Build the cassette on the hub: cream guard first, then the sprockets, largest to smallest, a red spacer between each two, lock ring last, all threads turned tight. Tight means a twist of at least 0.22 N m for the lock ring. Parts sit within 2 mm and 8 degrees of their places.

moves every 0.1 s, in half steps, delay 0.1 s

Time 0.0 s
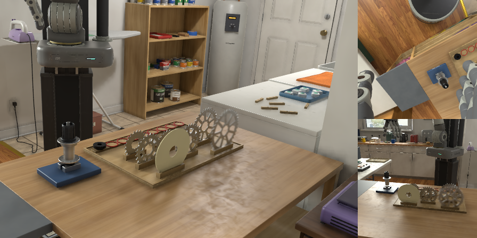C519 R379529530500600500597500526152t500408676i530590678m500590678r470590678e388442627

hold
Ri500503499r500503499
Ri500513494r500513494
Ri500520490r500520490
Ri500528482r500528482
Ri500522485r500522485
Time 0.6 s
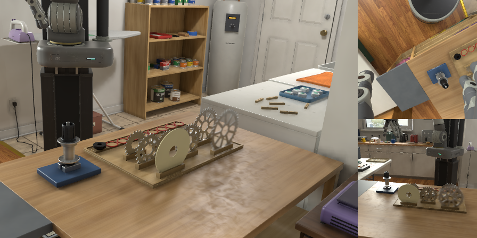C519 R379529530500600500597500526152t500408676i530605671m500590678r470605671e388442627

Ri500515489r500515489
Ri500507494r500507494
hold
Rt500501500m500499500
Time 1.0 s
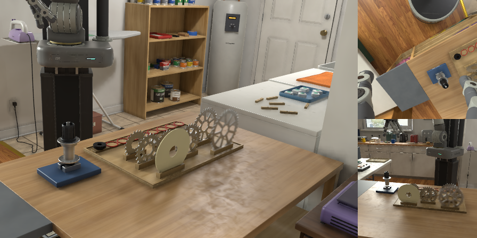C519 R379529530500600500597500526152t500407676i530623659m500590678r470623659e388442627

R509504496500498497500t500503501m500496501
R526510489501498494500t500509503i500501499m500486504r500501499
R556522478501496492500t500503501i500504496m500496501r500504496
R586534467501490487500t500508503i500501499m500488504r500501499
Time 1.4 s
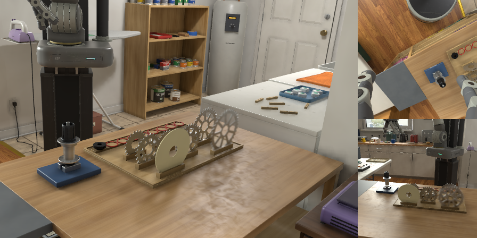C519 R383530529503600500596497527147t500412677i530620661m500582680r470620661e389443626

R605544458501488484500t500499499i500505496m500501499r500505496
R611548457502488482500t500504501i500502498m500493501r500502498
R611548457502488479500t500507502i500498502m500490502r500498502
R611548457502488479500t500496498i500505496m500509497r500505496
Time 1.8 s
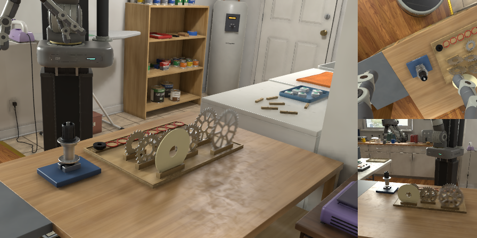C519 R406540520515599503592485535139t500415678i530620662m500577681r470620662e392446615

R613550455501488480500i500505496r500505496
R614550457501488480500i500506494r500506494
R612550458501488480500
R611552457501490480500i500503498r500503498
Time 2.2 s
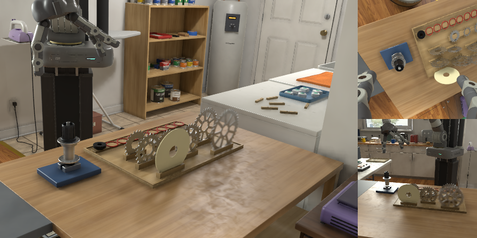C519 R431551510528596508586471543152t500411676i530622659m500586679r470622659e397454600

R611554457500490478500i500503497r500503497
R612556458500488478500i500504496r500504496
R611556459501488480500e532572434
R611558459501488480500i500501499r500501499e536580436
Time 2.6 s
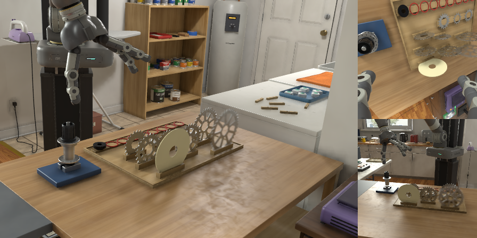C519 R456562501541591513577459549152t500410676i530624657m500587678r470624657e402467585

R611562459500488478500
R609566463500490478500
R599570470501490480500
R588574480502492482500
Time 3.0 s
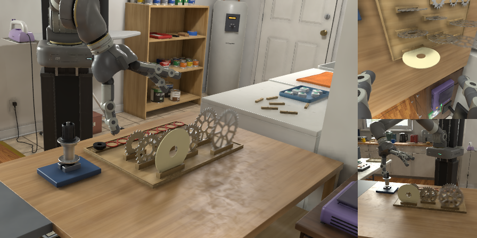C519 R480576493552584519565448555152t500410676i530625657m500587678r470625657e410487571

R565564489500494486500
R537544496498496490500
R516520501
R504508502
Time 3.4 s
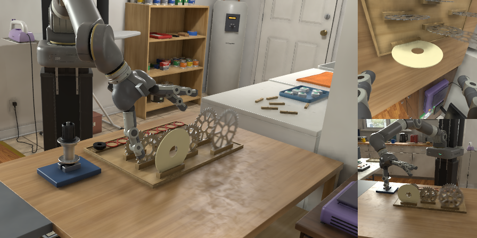C519 R492588492558579522558442557152t500410676i530625657m500587678r470625657e415505564

hold
hold
hold
hold
R503508505
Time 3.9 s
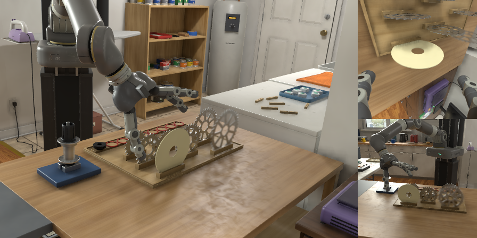C519 R492588492558579521558442558152t500410676i530625657m500587678r470625657e415505564

R506518513
R513534522
R518544529
R520552532
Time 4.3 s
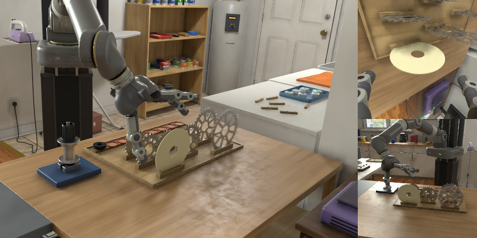C519 R494592495558579521558442558152t500410676i530625657m500587678r470625657e415504564

R522552531
R519546528
R516538523
R510526515
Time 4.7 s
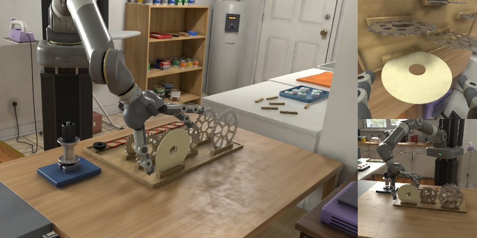C519 R498604501558579521558442557152t500410676i530625657m500587678r470625657e417505564

R506514508e508500504
R502504503
hold
hold
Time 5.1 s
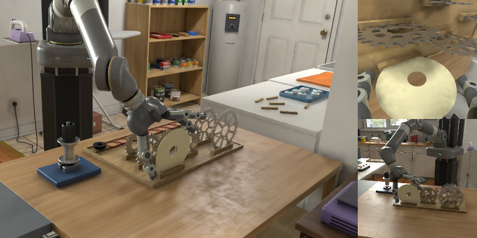C519 R500607503558579521558442558152t500410676i530625657m500587678r470625657e418506565

Rt500504500m500496500
Rt500512500m500489500
Rt500512500m500489500
Rt500510500m500491500
Rt500499501i500499501m500498501r500499501
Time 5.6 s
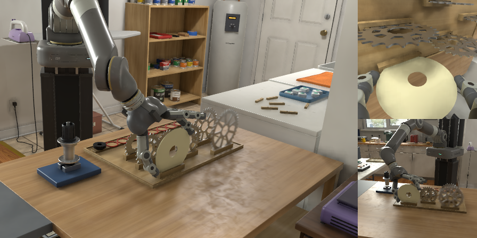C519 R500607503558579521558442558136t500419676i530625657m500579678r470625657e418506565

Rt500502502i500494505m500491503r500494505
Rt500506503i500493506m500485504r500493506
Ri500492506m500487503r500492506
Rt500511502i500492506m500486502r500492506
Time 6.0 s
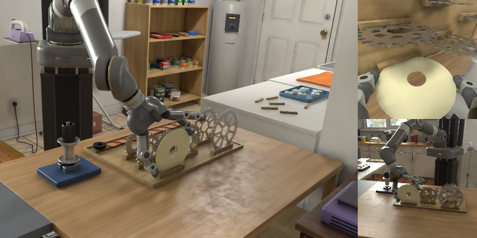C519 R500607503558579521558442558135t500418677i530619661m500577679r470619661e418506565

R498500501499500498500i500492506r500492506
R498498501498500497500i500492505m500486502r500492505
R498490501498500497500t500509501i500492505m500485502r500492505
R498482501496500498500i500492505r500492505
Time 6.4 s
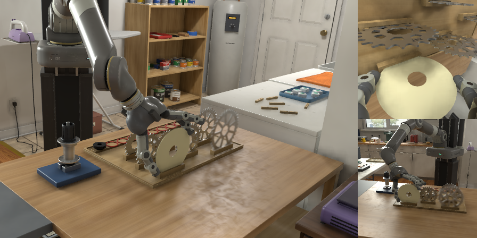C519 R500607504559578520557442558135t500419677i530610668m500577679r470610668e417505565

R498468501497496502500i500492505r500492505
R497456500497490509500i500492505r500492505
R492444499492482520500i500491504r500491504
R484434499489472530500
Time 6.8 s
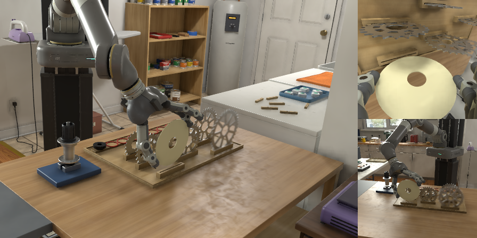C519 R499601504557580521556444561134t500419676i530602673m500577679r470602673e418501566

R476430497488466535500
R466434497489464540500
R459438497489462540500
R454440498489462540500
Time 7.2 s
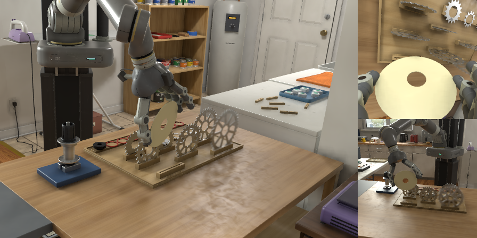C519 R492585503526594523549467580135t500418676i530595676m500577679r470595676e426498571

R447446498487462541500
R444454497487464541500
R447460498489466537500
R448468499491470536500
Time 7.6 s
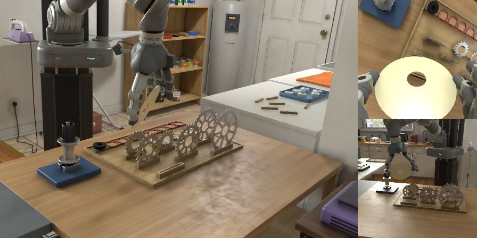C519 R480574502493599515531488594135t500418676i530595676m500577679r470595676e434498575

R447472501490470534500e504476512
R444474500490468534500e481466504
R439474496488468535500e472462502
R434480497487466538500e475458510
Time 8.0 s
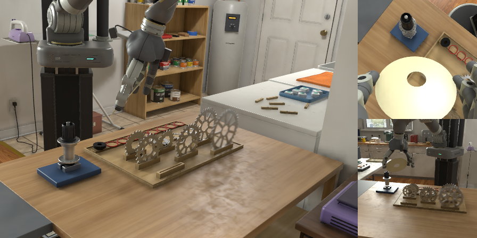C519 R468568501467594503510501599135t500418676i530595676m500577679r470595676e434492579

R431484499489464540500e483454521
R428490499487462541500
R426498498487462541500
R427510500487462541500
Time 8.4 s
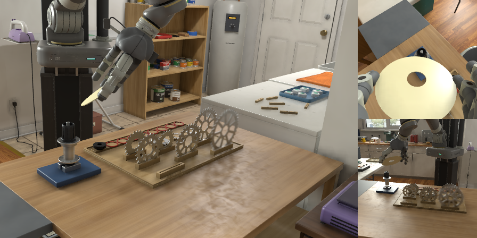C519 R452565500444581482481509598135t500418676i530595676m500577679r470595676e429482583

R428524499487464541500
R436540499487464541500
R446554499487462541500
R460566501486462539500
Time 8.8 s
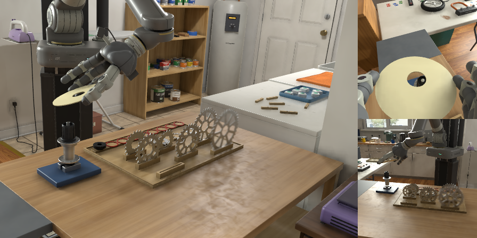C519 R437570499431558457453509588135t500418676i530595676m500577679r470595676e429475589

R472572505488466535500e538532495
R483570504492472530500e538542491
R492560503493478522500e535542490
R495540503496488512500
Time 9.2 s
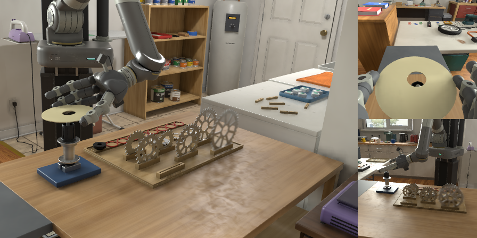C519 R431584499432537437432501573135t500418676i530595676m500577679r470595676e437480589

R497522502
R497510500t500511503i500499501m500487502r500499501
R500502500500500500500
hold
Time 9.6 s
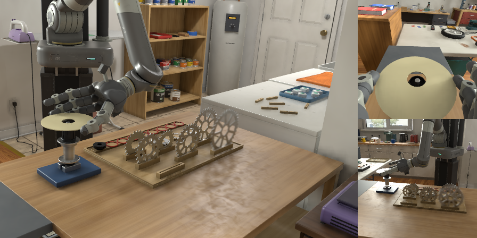C519 R431589499433534434430499571135t500419676i530595676m500577679r470595676e440485588

hold
hold
R498502501
hold
R498506501
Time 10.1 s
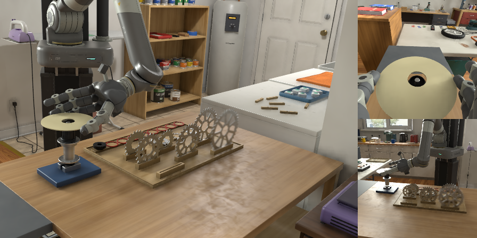C519 R431589499433534434430499571135t500419676i530594677m500577679r470594677e440485588

R500508503498500501500
R500510503
R500510500
R500510500
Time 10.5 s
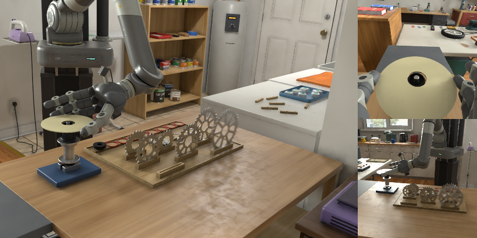C519 R431591500433533434430499571135t500419676i530594677m500577679r470594677e441486588

R500512500
R498512501
R498510501
R498510501
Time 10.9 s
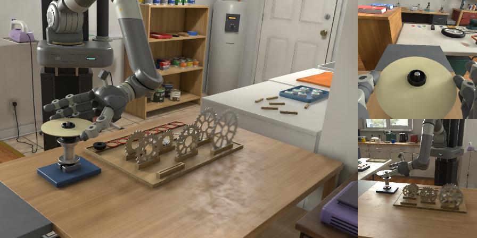C519 R431593499433533434430499571135t500419676i530594677m500577679r470594677e441488587

R498512501
R498512501
R500512500
R501512502
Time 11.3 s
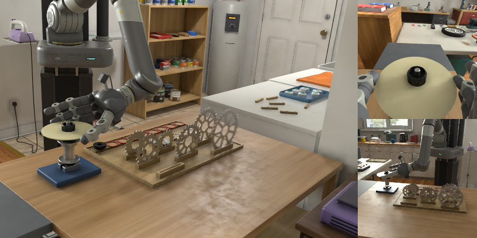C519 R431595499433533434430499571135t500419676i530594677m500577679r470594677e442489586

R500510503
R498510501
R498512501
R500512500
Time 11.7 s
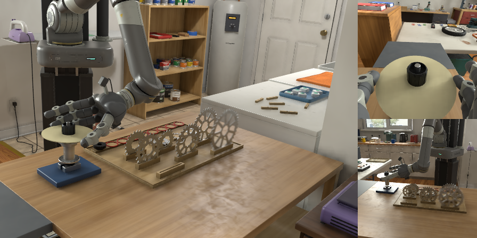C519 R431598500433533434430499571135t500419676i530594677m500577679r470594677e443491586

R500508500
hold
hold
R498500501t500507502m500490502
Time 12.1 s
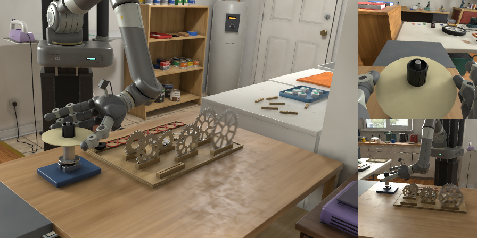C519 R431599499433533434430499571135t500419676i530594677m500577679r470594677e443493585

Rt500502501m500497501
Rt500499500m500501500
R500498500t500498500m500503500
R500494500t500497500m500504500
R500492500t500496501i500502499m500505500r500502499
R500494500t500494500i500515492m500507500r500515492
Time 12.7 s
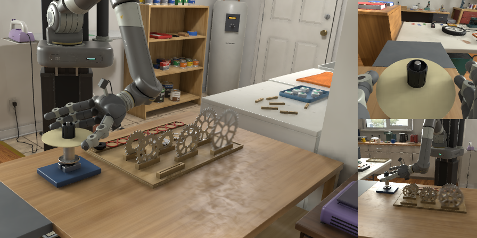C519 R431599500433533434430499571142t500415676i530594677m500581679r470594677e443492585

Rt500496500i500520489m500506500r500520489
Ri500522486r500522486
Ri500516489r500516489
R500498500t500497500i500511491m500503500r500511491
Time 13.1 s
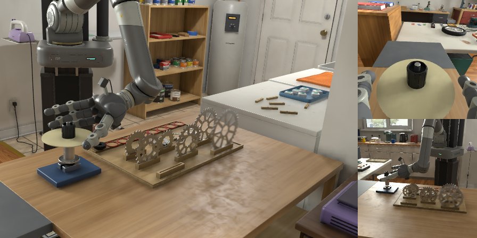C519 R431598500433533434430499571152t500410676i530615665m500588678r470615665e443492586

R500490500i500507494r500507494
R500478500
R504458502500502497500
R513442505501506492500e478456513
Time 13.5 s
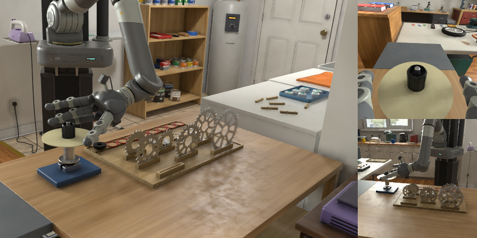C519 R431595500433534434430499571152t500407676i530624658m500591678r470624658e443490586

R536434516501514480500e475452517
R559436525499522471500e480458521
R584446534501528463500e488472518
R599458541503532459500e496484512
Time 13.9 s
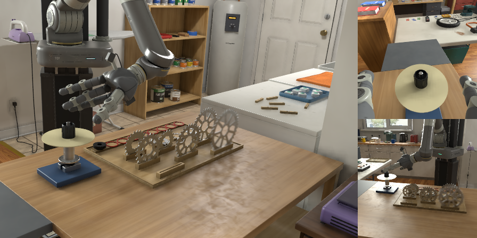C519 R441581504432545442440511579152t500407676i530624657m500591678r470624657e438480591

R606466543502532457500e503492508
R607472545501532456500e505500504
R609478544501532456500e506504501
R607482545501532456500
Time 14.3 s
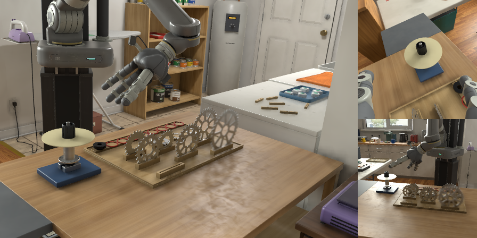C519 R464575514439567458467526591152t500407676i530624657m500591678r470624657e438478593

R608484547502532454500
R608486547502532454500
R607490545502532454500
R607492545502532454500
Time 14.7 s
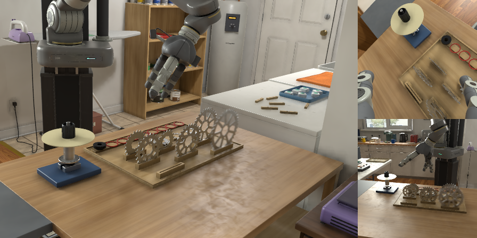C519 R488571525456585472499531595152t500407676i530624657m500591678r470624657e440479593

R608494547501532456500
R606496548501532456500
R606502548502532454500
R606504548501532453500e493500493
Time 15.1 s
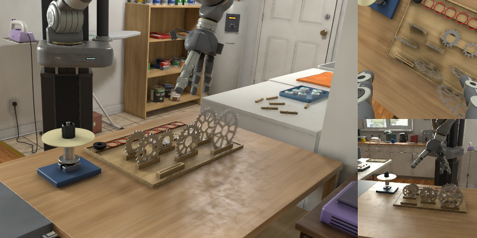C519 R513570535480596481532525592152t500407676i530624657m500591678r470624657e441480594

R606512548501532453500
R601518547502530454500
R589530543502528457500
R570542534501524463500
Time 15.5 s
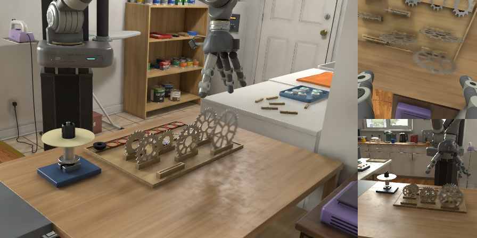C519 R536573545508598483558509581152t500407676i530624657m500591678r470624657e441481593

R545540522500516476500
R521530512501508487500
R506516505500502493500
R500506500
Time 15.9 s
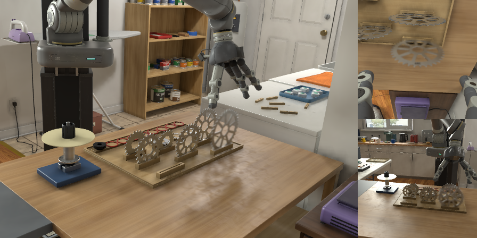C519 R545580550521596482568500574152t500407676i530624657m500591678r470624657e442481593

hold
hold
hold
hold
R497512500
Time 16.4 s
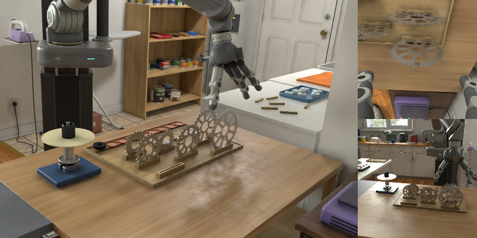C519 R545580550522596482567499574152t500407676i530624657m500591678r470624657e441481593

R496528501
R496548501
R494562502
R494570502
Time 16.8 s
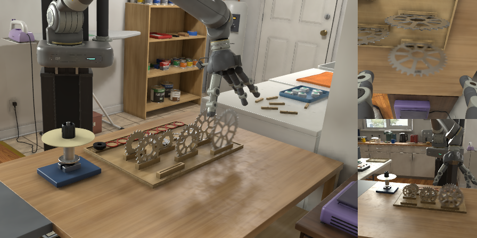C519 R544588550522596482567499574152t500407676i530624657m500591678r470624657e442483592

R495568503
R495564503
R497554502
R498536501
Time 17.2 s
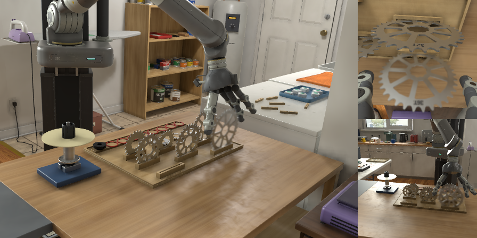C519 R543601550522596482567499574152t500407676i530624657m500591678r470624657e445488589

R498518501
R498508501
hold
hold
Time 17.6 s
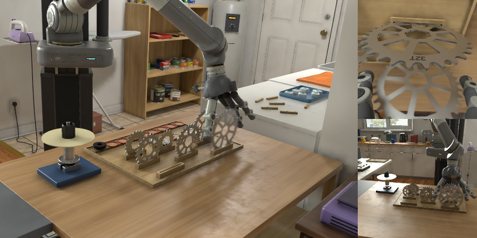C519 R543606551522596482567499574152t500407676i530624657m500591678r470624657e446491589

hold
Rt500504500m500496500
Rt500512500m500488500
Rt500503501i500499501m500495502r500499501
Rt500506503i500494505m500489504r500494505
Rt500510504i500493506m500481506r500493506
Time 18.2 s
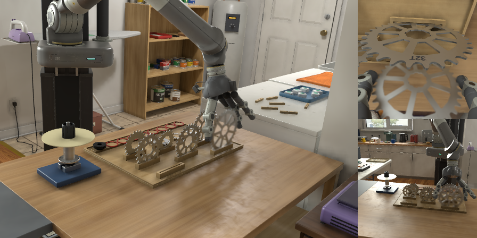C519 R543606550522596482567499574147t500414677i530624657m500584678r470624657e446491589

Rt500513504i500492506m500479505r500492506
Ri500492506r500492506
Rt500512503i500492506r500492506
Ri500492505m500480504r500492505
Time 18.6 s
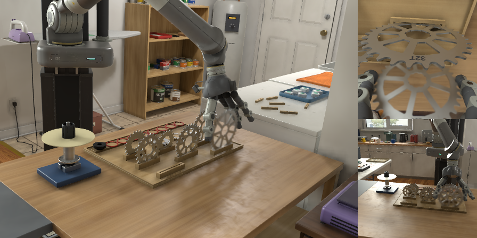C519 R543606551522596481567499574145t500414678i530615664m500583680r470615664e446491589

R500500500499500498500i500492505r500492505
R498498501i500492505r500492505
R497490502498500497500i500492505m500481504r500492505
R497480500i500492505r500492505
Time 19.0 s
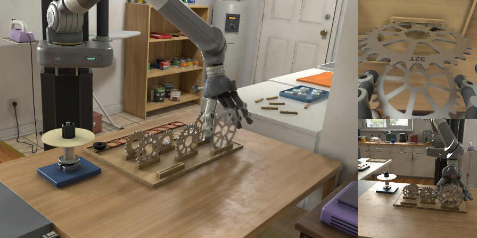C519 R543606551523596481567499574144t500414678i530606670m500582680r470606670e446490589

R497460500498496504500i500493504r500493504
R495438496500492510500
R487414492500486522500
R474396484501480533500
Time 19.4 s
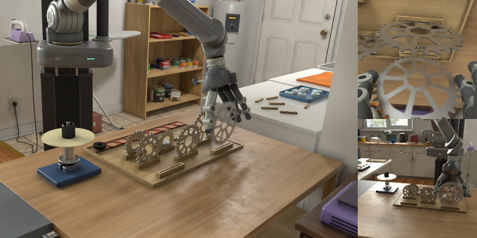C519 R542598550521596480565501576144t500414677i530598675m500582680r470598675e444486591

R456394479503476539500
R439404472504474541500
R422418462503474542500
R410434455503476542500
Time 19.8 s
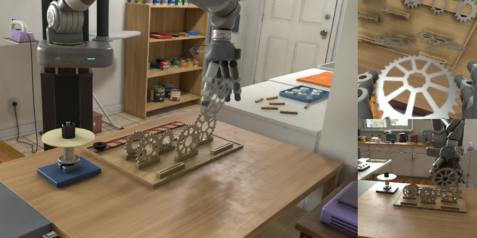C519 R532577546498599483548515586143t500415678i530597676m500581681r470597676e445483594

R401452452503476542500
R394466450501474543500t500513503e496498498
R389478449501474543500
R387488447501476543500
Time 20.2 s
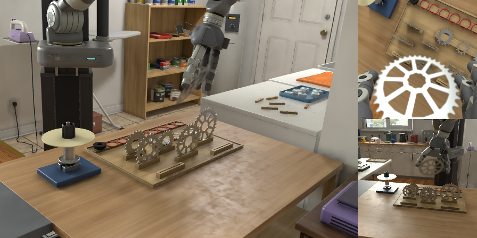C519 R511565535473594482524525594143t500415678i530597676m500581681r470597676e445482595

R389498449501476543500
R389506449501474543500
R386512448501474543500
R386516448503474542500
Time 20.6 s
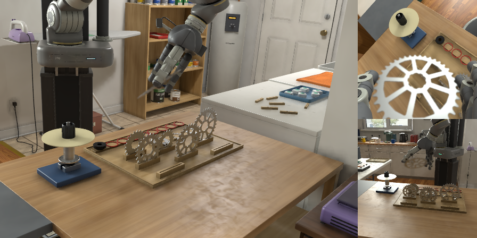C519 R486564524449582475497527596143t500415678i530597676m500582680r470597676e442480595

R387522450503474542500
R389528449501474543500e488504486
R390536450501474543500
R390542450501474540500
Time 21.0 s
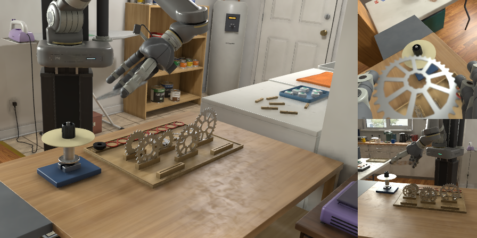C519 R461568513432564464470520593143t500415677i530597676m500582680r470597676e440479593

R395550454501474540500
R403558458501474540500
R424564468501478533500
R448560478500484524500
